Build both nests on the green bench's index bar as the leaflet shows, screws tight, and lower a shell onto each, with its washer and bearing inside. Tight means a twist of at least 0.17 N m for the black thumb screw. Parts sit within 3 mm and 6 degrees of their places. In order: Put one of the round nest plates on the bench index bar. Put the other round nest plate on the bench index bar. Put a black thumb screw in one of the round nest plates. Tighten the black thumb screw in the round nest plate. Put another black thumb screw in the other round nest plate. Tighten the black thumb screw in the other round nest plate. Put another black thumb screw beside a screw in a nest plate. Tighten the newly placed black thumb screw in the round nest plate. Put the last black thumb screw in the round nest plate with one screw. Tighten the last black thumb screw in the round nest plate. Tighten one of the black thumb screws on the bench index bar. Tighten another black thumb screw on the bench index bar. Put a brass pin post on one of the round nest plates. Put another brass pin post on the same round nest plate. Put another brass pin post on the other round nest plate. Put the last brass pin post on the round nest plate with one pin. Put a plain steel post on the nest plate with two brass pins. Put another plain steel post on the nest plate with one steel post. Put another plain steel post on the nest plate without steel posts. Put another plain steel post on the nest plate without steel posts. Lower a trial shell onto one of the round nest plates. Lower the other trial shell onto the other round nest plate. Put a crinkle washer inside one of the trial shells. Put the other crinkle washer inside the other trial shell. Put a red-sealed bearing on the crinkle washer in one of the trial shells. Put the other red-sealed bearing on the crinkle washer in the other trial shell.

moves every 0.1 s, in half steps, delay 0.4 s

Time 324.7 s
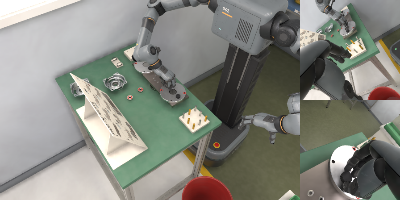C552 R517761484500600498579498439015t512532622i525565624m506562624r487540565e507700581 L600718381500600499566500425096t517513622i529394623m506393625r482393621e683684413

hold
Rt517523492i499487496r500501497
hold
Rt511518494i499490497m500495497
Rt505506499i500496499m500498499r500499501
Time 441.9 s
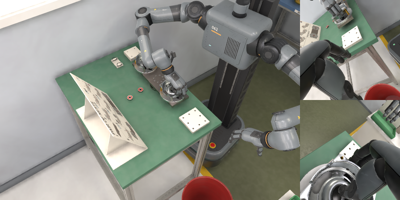C552 R530758468500600498570499429033t518520624i526570625m506570625r486542557e488709567 L595743381500600499568499427096t517513622i529394623m506393625r482393621e677709415

Rt500499500i500501500m500501500
Rt500499500i500502500m500502500
Rt500498500i500502500m500502500
Rt500495500i501506500m500506500r500499501
Rt500491500i501511500m500511500r500499505
Ri501510500m500510500r500498506
Rr500498506
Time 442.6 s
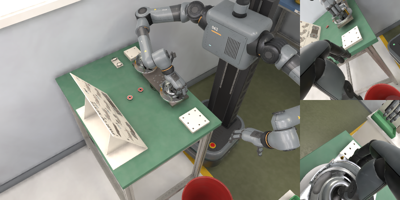C552 R530758468500600499570499429038t517518624i526572625m506572625r486542557e488709567 L595743381500600499568499427096t517513622i529394623m506393625r482393621e677709415

Rt500499500r500499505
hold
R500496500
R500476500r500500501
R500456500
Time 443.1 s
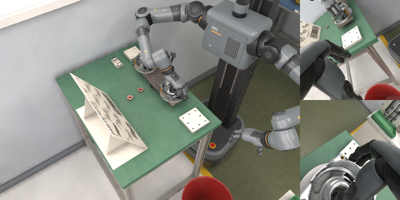C552 R530758468500600499570499429058t517509624i527583625m506583625r487540564e488709567 L595743381500600499568499427096t517513622i529394623m506393625r482393621e677709415

R502448500
R502454500
R500472500
hold
hold
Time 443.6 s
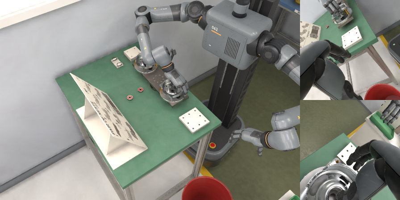C552 R530752468500600499570499429058t517509624i527584625m506584625r487540566e488707567 L595743381500600499568499427096t517513622i529394623m506393625r482393621e677709415

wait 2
Rt499498500i500504501m500496498
Rt499491500i501510501m500482490
Rt499483500i501514501m500464469
Rt501483499i502517498m500466461
Rt501486498m500480463
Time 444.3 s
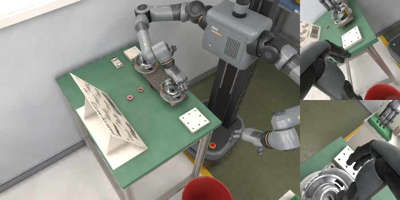C552 R530747468500600499570499429058t517509624i527584625m506584625r487540566e487705566 L595743381500600499568499427096t517513622i529394623m506393625r482393621e677709415

hold
hold
Rm500500497
hold
hold
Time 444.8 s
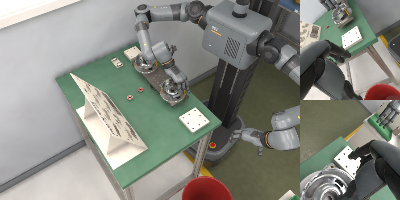C552 R530747468500600499570499429067t517490623i529602625m506544581r487540566e487705566 L595743381500600499568499427096t517513622i529394623m506393625r482393621e677709415

hold
R491476509500492500500t500509502i500499501
R479456521500484500500t500514502i500493501
R456460544500474500500t500516498i499489500
R435478564500464500500t500513494i499488498
R423496574500458500500t500511488i499490494
R419508578502452500500t500512486i499489487
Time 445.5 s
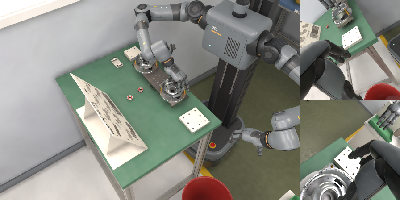C552 R529744469500600499573499432065t517491623i529602625m506544575r487540566e487704567 L595743381500600499568499427096t517513622i529394623m506393625r482393621e677709415

R421514576502448500500t500511490i499489486
R421516574502446500500t500504495i499490490
R421516576502442500500t500503499i500497496
R421514576502438500500t500502499i500497499
R421514576502436502500
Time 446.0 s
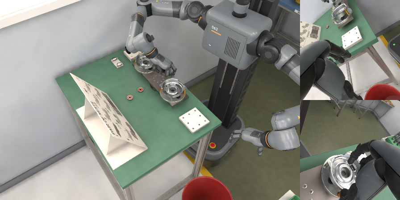C552 R510741487500600498593499463032t517514611i527582616m506544575r487540566e490700578 L595743381500600499568499427096t517513622i529394623m506393625r482393621e677709415

R421516578502436502500t500505499i499494498m500500498r500501498
R423516576504436503500t499500500i500499500m500500499r500501500e498472500
R423514574504436503500t500504500i500495499m500500498r500500499e500454498
R421512576502436502500t500499501i500502501m500500501r500500501e502454502
R421514578502436502500t500499500e505456507
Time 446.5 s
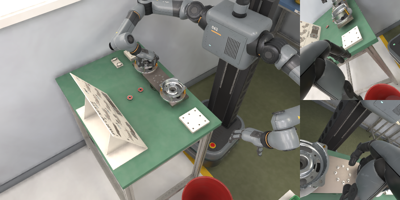C552 R489745507500600498598500518023t518519607i526574609m506544575r487540566e491699580 L595743381500600499568499427096t517513622i529394623m506393625r482393621e677709415

R421514578502438502500r500500501e507454507
R421514576502440502500i500501500e509462509
R419514578502442502500
R421514578502446502500
R423520576502452502500
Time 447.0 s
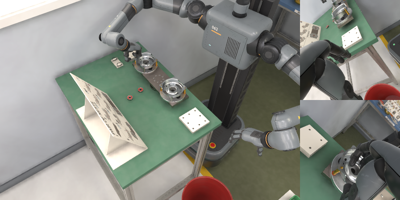C552 R468748527500600499572500570021t517520608i526573609m506544575r487541566e492689581 L595743381500600499568499427096t517513622i529394623m506393625r482393621e677709415

R425528575502456502500
R435550564502460502500
R449570550502466502500
R472572528500478502500
R491560509
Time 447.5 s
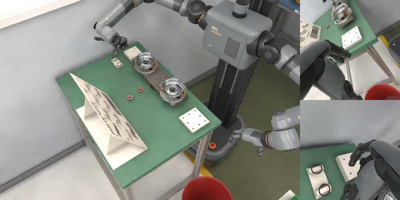C552 R447753548501600499530500595022t517520607i526573609m506544575r487540566e494682586 L595743381500600499568499427096t517513622i529394623m506393625r482393621e677709415

R500536502
R500512498 L502500500
R500500500
L500500500
R500502502
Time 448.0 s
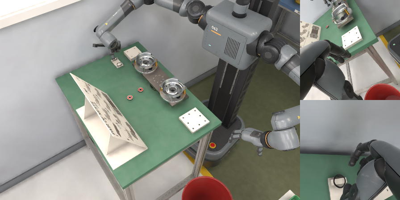C552 R439769556501600500510500600022t517520607i526573609m506544575r487540566e495686587 L595743381500600499568499427096t517513622i529394623m506393625r482393621e677709415

R500518500
R500532500
R500534500
R500524500
R502512500
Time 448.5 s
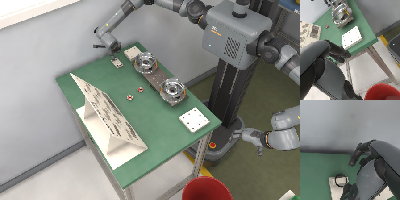C552 R438769556500600500510500600022t517520607i526573609m506544575r487540566e494686587 L595743381500600499568499427096t517513622i529394623m506393625r482393621e677709415

hold
hold
hold
R498502500t500502500i500497500
R498504500502500500500t500505500i499495500
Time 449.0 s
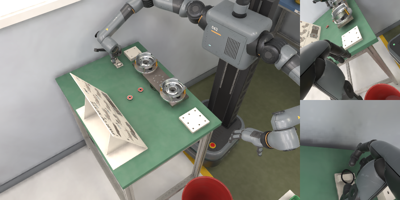C552 R439776556500600500510500600022t517520607i526573609m506544575r487540566e493689585 L595743381500600499568499427096t517513622i529394623m506393625r482393621e677709415

hold
Ri499495500
Ri499495500
Rt500501500i499495500
Rt500502500i499495500
Rt500503500i500495500
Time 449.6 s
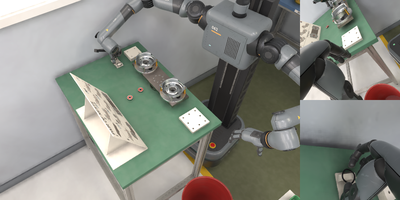C552 R438776556500600501510499600017t517523607i526569609m506544575r487540566e493690585 L595743381500600499568499427096t517513622i529394623m506393625r482393621e677709415

Rt500500499i500499500
Rt501502499i500497498m500500498r500500498
Rt501503499m500500497r500500497
R500500500t501504499i500496498
R502490500m500500497r500500497
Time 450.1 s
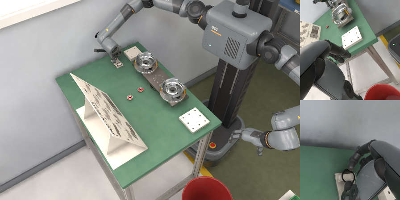C552 R438776556500600501510499600012t517525608i525563609m506544575r487540566e493690585 L595743381500600499568499427096t517513622i529394623m506393625r482393621e677709415

R504476499500502500500m500500497r500500497
R516454490500512500500m500500497
R533436480500524500500m500500497r500500497
R557434469500536500500
R574438460500546500500m500500497r500501498
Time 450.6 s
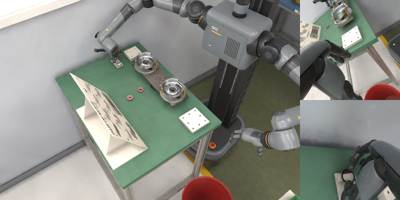C552 R439775556500600501510499600011t517526608i525564609m506544572r487541563e493689585 L595743381500600499568499427096t517513622i529394623m506393625r482393621e677709415

R583444453500554500500
R587450451500558498500
R590450450498560498500
R590452450498560498500
R591454452500558498500
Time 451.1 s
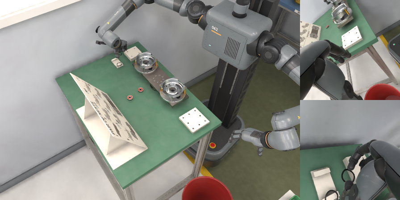C552 R450760550499600500535500594011t517527608i525564609m506544567r487541559e495684588 L595743381500600499568499427096t517513622i529394623m506393625r482393621e677709415

R589462452500554498500
R583494453498548498500e507488507
R570528461498540498500
R541550477498522498500
R515556492
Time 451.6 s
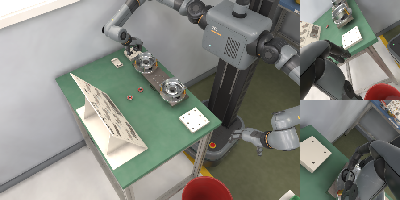C552 R474747537498600500578501562011t517527608i525564609m506544566r487541559e497681590 L595743381500600499568499427096t517513622i529394623m506393625r482393621e677709415

R502546498498502498500
R500530502
R500514500
R500504500
hold
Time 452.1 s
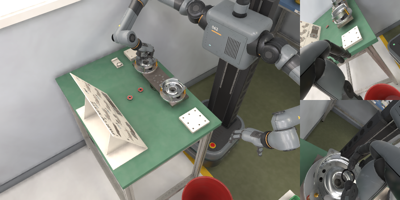C552 R488754528499600500592501539011t517527608i525564609m506544566r487542559e498682591 L595743381500600499568499427096t517513622i529394623m506393625r482393621e677709415

hold
R500502500
R500504500
R500508500
R500510500
R500508500
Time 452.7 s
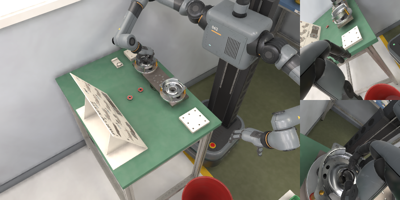C552 R488758529499600499592501538011t517527608i525564609m506544566r487542559e497683590 L595743381500600499568499427096t517513622i529394623m506393625r482393621e677709415

hold
hold
Rt500501499i500497499
Rt500501500i500499500
Rt500499500i500501500
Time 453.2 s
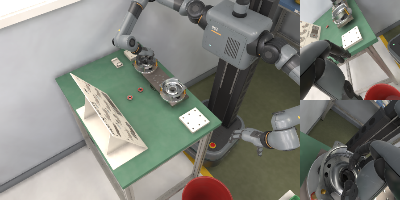C552 R488760529499600499592501538011t517527608i525564609m506544566r487542559e497684590 L595743381500600499568499427096t517513622i529394623m506393625r482393621e677709415

Rt500498500i500502500
Rt500497501i500503500
Rt500497500
Ri500503500
Rt500498500
R500498500t500498500
R500494500
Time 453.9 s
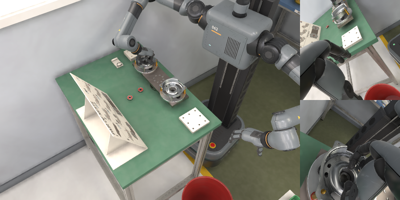C552 R488760529499600499592501538013t517525608i526566609m506544566r487542559e497684590 L595743381500600499568499427096t517513622i529394623m506393625r482393621e677709415

R500494500t500500501i500501500m500500501r500500501
Rt500502500m500500505r500499504
Rm500500506r500499505
Rm500500506r500499505
Ri500499500m500500504r500500504
R500484502t500496500i500505500m500500503r500500503
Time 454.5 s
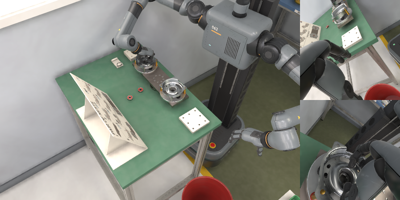C552 R488759529499600499592501538017t517522608i526568609m506544566r487541559e497683590 L595743381500600499568499427096t517513622i529394623m506393625r482393621e677709415

R500458502
R485444506500488500500t500496500
R455446516500468498500
R426470526500450498500
R407508532500436500500
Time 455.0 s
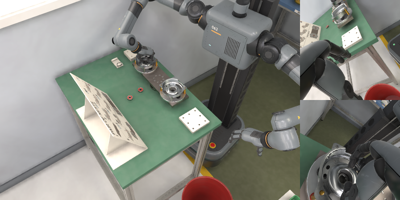C552 R488756529499600499592501538018t517522608i526570609m506544574r487540566e497683591 L595743381500600499568499427096t517513622i529394623m506393625r482393621e677709415

R400538535500428500500
R400548535502424502500
R404552535502424502500
R409560534502430502500
R427564528500442502500e493508489
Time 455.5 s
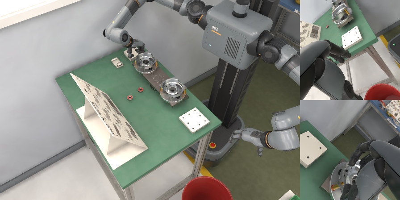C552 R471750535500600499570501572022t517520608i526573609m506544575r487540566e496682588 L595743381500600499568499427096t517513622i529394623m506393625r482393621e677709415

R451560518500460502500
R475544509500476502500
hold
hold
hold
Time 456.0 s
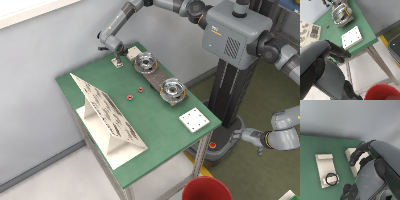C552 R449765543502600500517500599022t517520608i526573609m506544575r487540566e493686584 L595743381500600499568499427096t517513622i529394623m506393625r482393621e677709415

hold
R500502500
hold
R500502498
R500502498
hold
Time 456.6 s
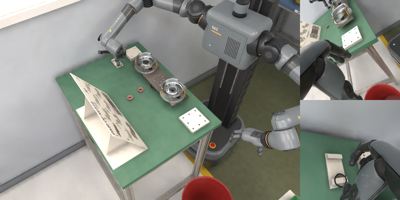C552 R447769544501600500509500600022t517520608i526573609m506544575r487540566e492687583 L595743381500600499568499427096t517513622i529394623m506393625r482393621e677709415

hold
R500518500
R500534500500500502500
R500534502
R500524502
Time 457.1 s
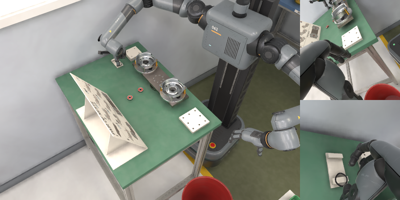C552 R447769544501600500509500600022t517520608i526573609m506544575r487540566e492688583 L595743381500600499568499427096t517513622i529394623m506393625r482393621e677709415

hold
hold
hold
R500500500
hold
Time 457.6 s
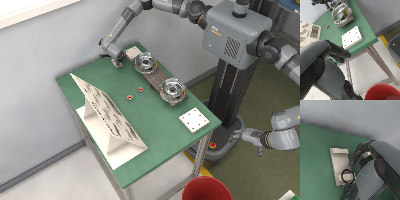C552 R447776544500600500509500600022t517520608i526573609m506544575r487540566e491690581 L595743381500600499568499427096t517513622i529394623m506393625r482393621e677709415

R500500500
R500498500
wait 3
R500502500t500505500i500495500
R502504500
Ri500495500
Ri500495500
Rt500501500i500495500
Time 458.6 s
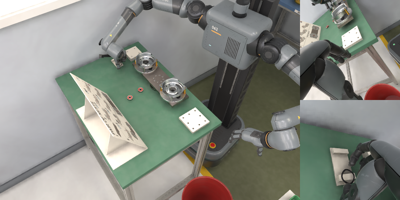C552 R447776544500600500509500600022t517520608i526573609m506544575r487540566e491690581 L595743381500600499568499427096t517513622i529394623m506393625r482393621e677709415

Rt500501500i500495500
Rt500503500i500495500
Rt500499500i500499500
Rt500502499i500498499m500500499r500500499
Rt501503498i500497498m500500497r500500497
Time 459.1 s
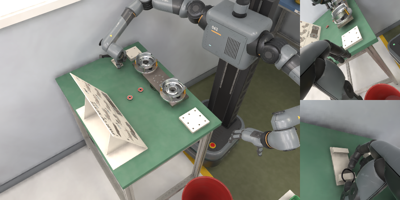C552 R447776544500600500509500600013t517525608i526566609m506544575r487540566e491691581 L595743381500600499568499427096t517513622i529394623m506393625r482393621e677709415

hold
R500498500t500504499i499495498m500500497r500500497
R500488500t500503499m500500497r500500497
R500472500m500500497
R500446500m500500497r500500497
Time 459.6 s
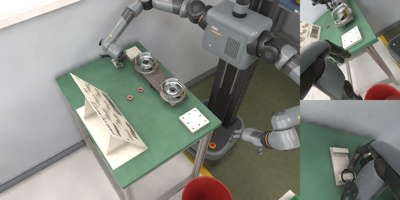C552 R447776544500600500509500600011t517526608i525564609m506544573r487540565e491691581 L595743381500600499568499427096t517513622i529394623m506393625r482393621e677709415

R500422498500502500500
R514410490502506500500m500500497r500501498
R528412476502512498500
R549432454500520498500
R567458439500524500500m500501499r500501499
